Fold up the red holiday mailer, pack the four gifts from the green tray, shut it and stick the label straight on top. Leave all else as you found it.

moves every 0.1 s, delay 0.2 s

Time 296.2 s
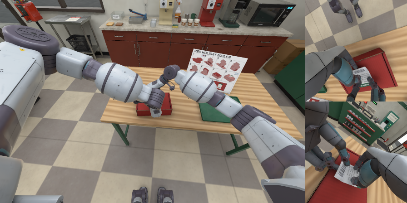C553 R499655376500600501400500504028t521534653i530582654m505582654e609608303 L502652359495552585475417549011t521464653i523420655m509446593e406545333 E500552

L499503495
Li499496501
L500503498
Li499495501
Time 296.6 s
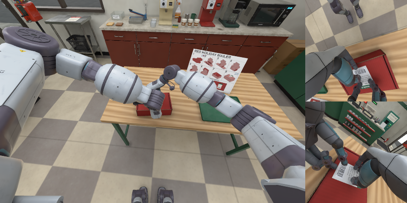C552 R499655376500600501400500504028t521534653i530582654m505582654e609608303 L502652358495553585474417550010t521464653i523421654m509446593e405546333 E500552

Li499494501
hold
Rt500498500i500502500m500502500 L498500497t500504500i498489501
Rt500497500 L497496493t500507501i497484501
R501499499 L495492489t500510500i497479500
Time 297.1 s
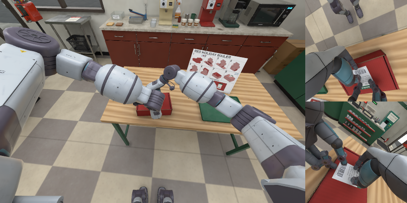C552 R499655376500600501400500504028t521534653i530582654m505582654e609608303 L502652357495553585474417550011t521465653i523421654m509446593e405546333 E500552

R501496497i500502500 L493489486t500511500i497477499
R501494490499500500500i500501500 L492487484t500512500i497477498
R501496482t500501500 L492485483i500496500
R501501479 L491486484i501505500
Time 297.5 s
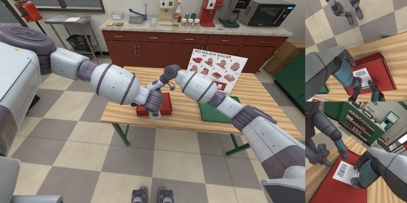C553 R500654375500600500400500504033t521531653i530585654m505584654e610607303 L500648352496553585474418550036t521477653i520396654m509446593e402543332 E500552

R501507484i500499500 L489486486i501509501
R500509493 L486486488
R500510498 L484487491i500502500
R499509500 L482488493e484487492
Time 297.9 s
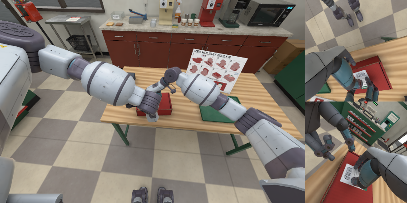C552 R500655369500600500400500504032t521532653i530584654m505584654e612609300 L495642346496553585474418550039t521482653i521401655m509446593e397540330 E500552

L481489494
R500505500i500501500 L481488496
R500501500m501501501 L481488497
R500497494i500501501 L480488497
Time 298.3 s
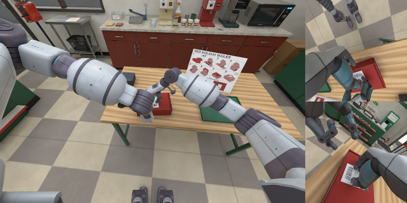C552 R500655369500600500400500504032t521531653i530583654m505584654e612609300 L488637343496553585474418550038t521482653i521401654m509446593e389535326 E500552

R501494485 L480488496
R501496482 L481487494
R501502485 L481487494
R500508492i500500499 L481488495
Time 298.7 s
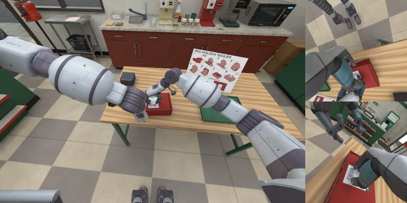C553 R500654364500600500400500504032t521532653i530585655m506585655e615609297 L480632341496553585474418550038t521482653i521401654m509446593e381531320 E500552

R500510498 L480489496
R500508501 L482489497
R501507501m499501500 L485491497
L490495498
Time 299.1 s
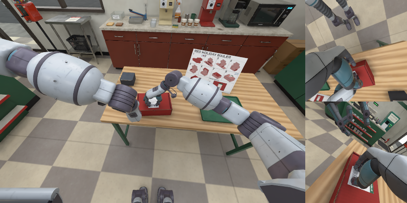C552 R500655362500600500400500504032t522532653i530584654m507584654e616610297 L472627339496553585474418550038t521482653i521401654m509446593e372527313 E500552

L496498499
R500507501500500500500
Rm500501501
Ri500501500
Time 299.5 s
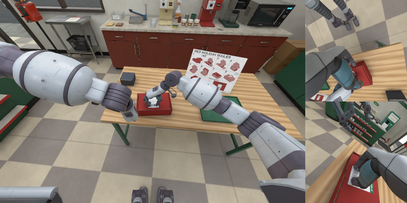C552 R500655362500600500400500504032t521532653i530585654m506584654e615610297 L470625339496553585474418550038t521482653i521401654m509446593e369527311 E500552

R501507501t500504499i500499500m500500501
Rt500508499i500497500m500499500
Rt501509498i500495499m500498499 L499500502
L499500503
Rt500503499m500499500
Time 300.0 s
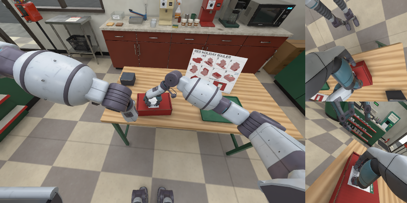C552 R500655362500600500400500504027t522536652i530584654m506583654e615610297 L470625339495553585474418550038t521482653i521401654m509446593e369527311 E500552

Rt500499501i500498500
Rt499497501i500499500m500501501
Rt499496501i500500501
R502505501t499495501
R502501501t499491502i500504501m500505501
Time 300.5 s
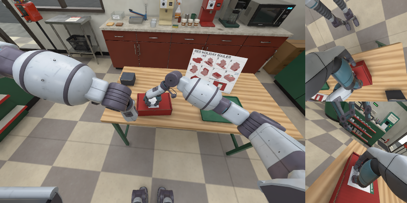C552 R500656362499600500400499504022t522540652i530583654m506582653e615610297 L470625339495553585474418550038t521482653i521401654m509446593e369526310 E500552

R502495501t500485502i500510501m500511501
R505482501t500482501i500514500m500515501
R510470502500501500500t500486500i500512500
R524468503500504500500m500506500e520481497
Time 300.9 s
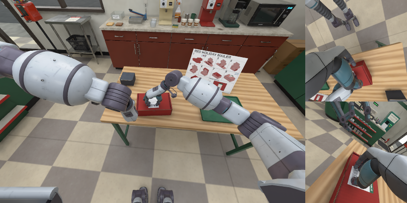C553 R501653362500600500400500504046t522526654i530591655m506592655e616609296 L470625339495553585474418550038t521482653i521401654m509446593e369526310 E500552

R537475502500506500500
R547479504500508500500
R549481505499508500500
R549482505499508500500
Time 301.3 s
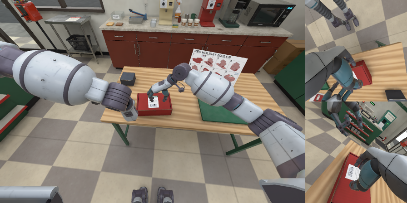C552 R514642364500600501401500511059t521518653i530598655m506598655e626602293 L470625339495553585474418550038t521482653i521401654m509446593e369526310 E500552

R548482506500507500500
R548482505500507500500
R548481505500508499500
R545482504499507499500
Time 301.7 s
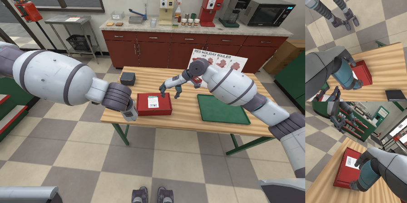C553 R533634366499600500402499522060t521518653i530598655m506598655e639596285 L470625339495553585474418550038t521482653i521401654m509446593e369526310 E500552

R539485504499506500500e521481484
R528490503500504500500
R517494502500503500500
R507498501
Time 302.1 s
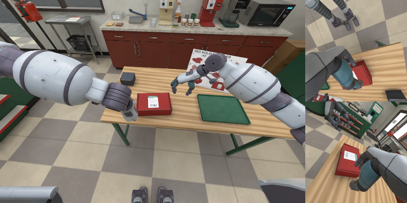C552 R549628368499600500405499530060t521518653i530598655m506598655e647588278 L470625339495553585474418550038t521482653i521401654m509446593e369526310 E500552

R503499501
hold
hold
hold
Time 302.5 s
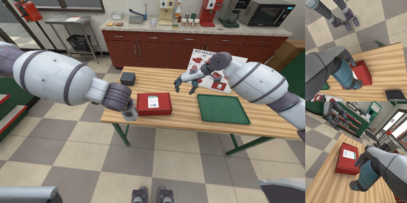C553 R551627368499600500405499531060t521518653i530598655m506598655e648588277 L470625339495553585474418550038t521482653i521401654m509446593e369526310 E500552

hold
hold
hold
hold
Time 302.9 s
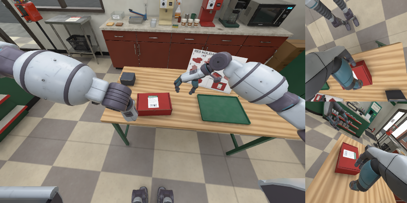C553 R551627368500600500405500531060t521518653i530598655m506598655e648588277 L470625339495553585474418550038t521482653i521401654m509446593e369526310 E500552

hold
L500500500
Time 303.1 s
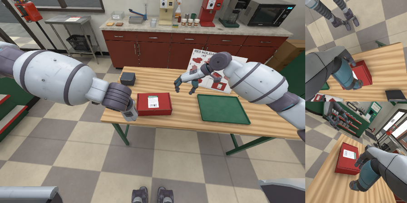C553 R551627368500600500405500531060t521518653i530598655m506598655e648588277 L470625339495553585474418550038t521482653i521401654m509446593e369526310 E500552

done
